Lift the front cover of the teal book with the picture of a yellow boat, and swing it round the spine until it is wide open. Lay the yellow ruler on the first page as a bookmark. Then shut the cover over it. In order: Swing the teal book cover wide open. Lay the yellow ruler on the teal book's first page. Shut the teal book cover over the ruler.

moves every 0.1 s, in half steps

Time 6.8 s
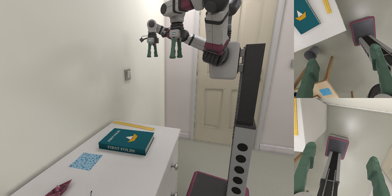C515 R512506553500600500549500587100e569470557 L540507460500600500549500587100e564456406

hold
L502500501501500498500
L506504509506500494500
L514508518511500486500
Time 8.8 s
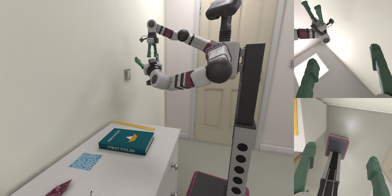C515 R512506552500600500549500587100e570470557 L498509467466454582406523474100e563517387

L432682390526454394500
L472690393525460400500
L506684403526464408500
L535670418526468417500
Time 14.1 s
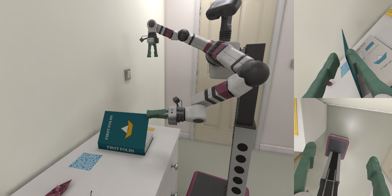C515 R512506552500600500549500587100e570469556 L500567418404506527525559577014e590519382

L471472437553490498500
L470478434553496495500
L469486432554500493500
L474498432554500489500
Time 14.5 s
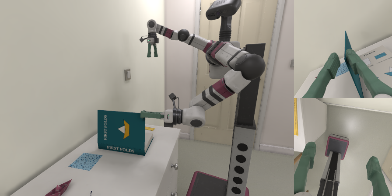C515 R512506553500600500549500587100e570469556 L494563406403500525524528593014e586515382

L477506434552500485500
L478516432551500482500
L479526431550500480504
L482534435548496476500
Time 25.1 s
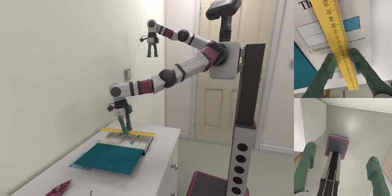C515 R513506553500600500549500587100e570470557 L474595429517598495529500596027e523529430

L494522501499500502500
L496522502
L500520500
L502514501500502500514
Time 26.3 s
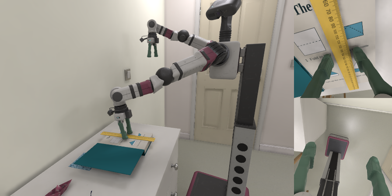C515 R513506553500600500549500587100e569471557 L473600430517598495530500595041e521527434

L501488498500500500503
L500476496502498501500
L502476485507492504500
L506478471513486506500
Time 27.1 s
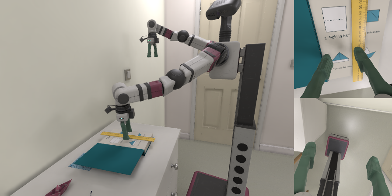C515 R512506553500600500549500587100e569471557 L476592415504598517508483598044e532528415

L517480416528464520500
L516486413524462522500
L517492412522462525500
Re502492497 L517496412519462526500
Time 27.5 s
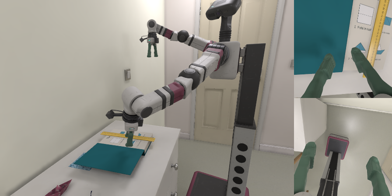C515 R512506552500600500549500587100e569471557 L480589395480592534486463592034e543527402

L516498418516460524500
L513502426515458526500
L511504436514458527500
L511504448514460527500
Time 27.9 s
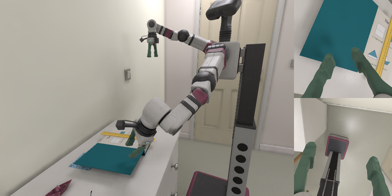C515 R513506552500600500549500587100e569470557 L483589379453582533468449580034e556530395

L509506459514460527500
L508506465513458525500
L507506469513460525500
L507506474511464524500
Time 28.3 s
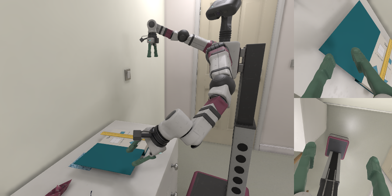C515 R513506552500600500549500587100e569470557 L485590370430568523457435562034e571532390

L505506480508472517500
L504504486506480513500
hold
hold
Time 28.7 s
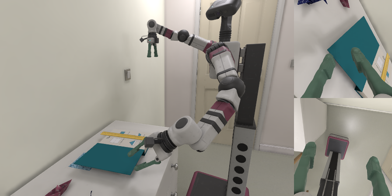C515 R513506552500600500549500587100e569470557 L486591367421560514455428552034e577534389

L499500502500498500500
hold
L500498500500500500500
L500498500
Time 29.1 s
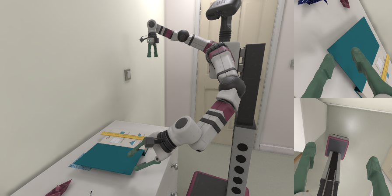C515 R512506552500600500549500587100e569470557 L486591367421560514454428551034e577534389

hold
L500502500
L500514500
L500526500
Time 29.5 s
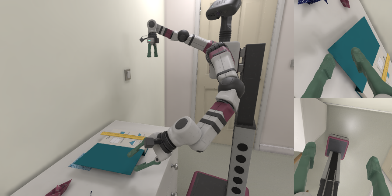C515 R513506552500600500549500587100e569470557 L486592367421560514454428552034e576535389

L498534499500498500500
L496540500498496499500
L482532506
L470516510
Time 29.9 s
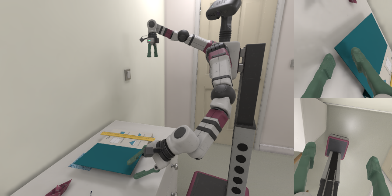C515 R513506552500600500549500587100e569470557 L485599367421560512453428551034e571543395

L468508510
L474502507500500500496
L486490503497502505500
L497478501494506510500
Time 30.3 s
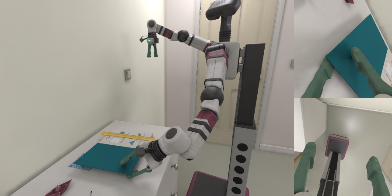C515 R512506553500600500549500587100e569471557 L479600369420559512455428552034e565545399

L506462501486512522500
L510450504480518532500
L511442509475520536500
L512438515471520539496
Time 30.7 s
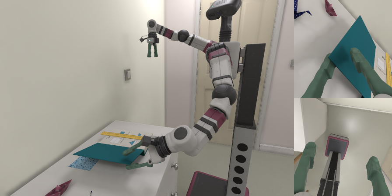C515 R513506552500600500549500587100e569470557 L480590370411543516478429567030e575541393

L514440523471520539500
L515442528470520538492
L516442536465518537500
L517446541463516536492
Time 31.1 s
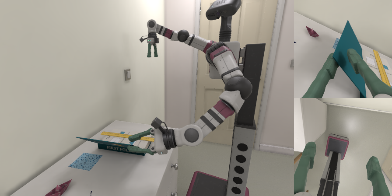C515 R512506552500600500549500587100e569470557 L483577376405521522507445583018e583533387

L519452549460514534500
L518456554458510533500
L519462561456506529500
L520468567454504525500
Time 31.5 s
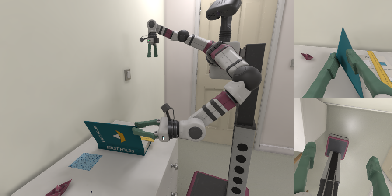C515 R513506552500600500549500587100e569471557 L487568386404506526523472593014e586523384

L522478568451502522500
L521486565449500518500
L521492565448498515500
L521500565448498512500
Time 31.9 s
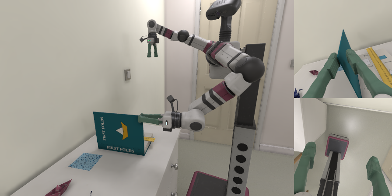C515 R513506552500600500549500587100e569471557 L492564400403501524524511596014e586516382

L521510565447502509500
L520520567447506505504
L518526563447508505500
L516532557447510505512
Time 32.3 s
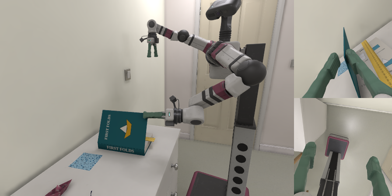C515 R513506553500600500549500587100e569471557 L496567415403505524524549584014e589521383

L514536553448514503500
L513540548448516503512
L510546544448518503500
L509550539450518504500
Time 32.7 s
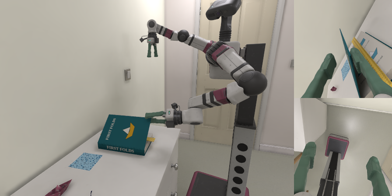C515 R513506552500600500549500587100e569471557 L500577427406513531529580552030e593530386

L513550532452518505500
L516550527455518505500
L516544519461518502500
L514536511467516501500
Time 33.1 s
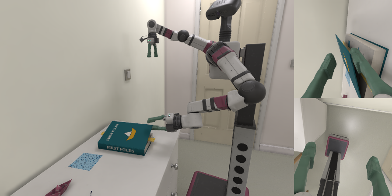C515 R512506552500600500549500587100e569471557 L503588433410521538530594518030e597538390

L510530506474512500500
L507526504480510502500
L505520503486508500500
L505514503488506500500
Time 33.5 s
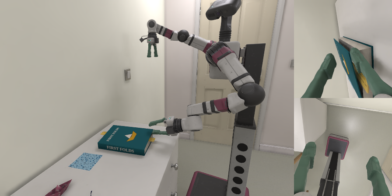C515 R512506552500600500549500587100e569471557 L504593435413526541530595502030e597541391

L503512502490504501500
L502510501493504500500
L500508500494504499500
L499506502493504500500
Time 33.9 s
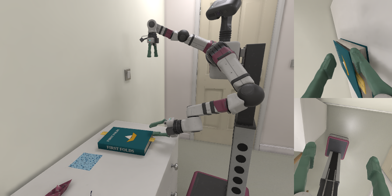C515 R513506552500600500549500587100e569471557 L505596435414530542530595493030e597541392

L499506502
L497508501496502500500
L497506501496502500500
L499506502496502500500
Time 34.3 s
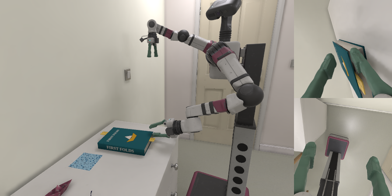C515 R513506552500600500549500587100e569471557 L505597435415531542529595489030e596542392

hold
hold
hold
L514500497499500502500
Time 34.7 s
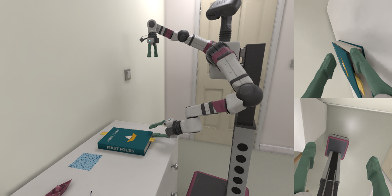C515 R513506552500600500549500587100e569471557 L505598435415532542529595488030e596542392

L526498493496500502540
L528480494499500506540
L524456496500498512540
L517430499499494516540
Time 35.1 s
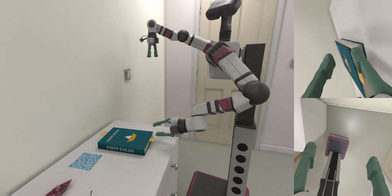C515 R512506552500600500549500587100e569471557 L509595434414529542526596487035e602539391

L511410502499492521540
L505408503501492517540
R499500502 L502414504501496510540
L501434503500498504536
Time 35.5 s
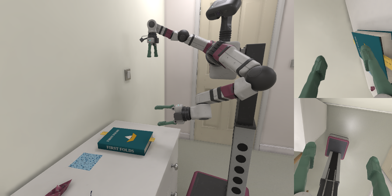C515 R513506552500600500549500587100e569470557 L512576434409519537515598487069e597522383

L499456502
L500476500
hold
hold
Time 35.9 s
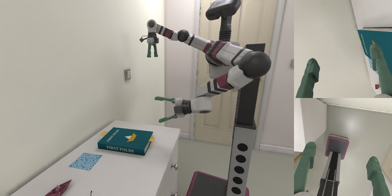C515 R512506553500600500549500587100e570470557 L512568435409518537515598487100e590513381

L500500500
hold
hold
hold
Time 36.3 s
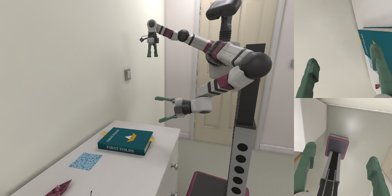C515 R513506553500600500549500587100e570470557 L512568434409518537514598487100e591513381

hold
hold
hold
hold
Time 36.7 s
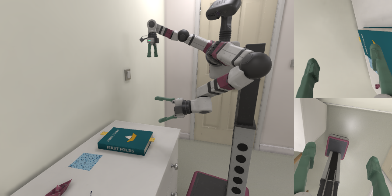C515 R513506553500600500549500587100e570470557 L512568434409518537514598487100e591513381

hold
hold
hold
hold
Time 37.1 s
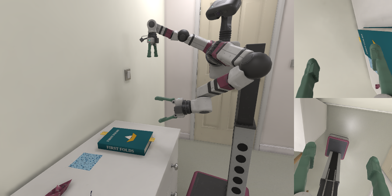C515 R513506553500600500549500587100e570470557 L512568434409518537514598487100e591513381

done
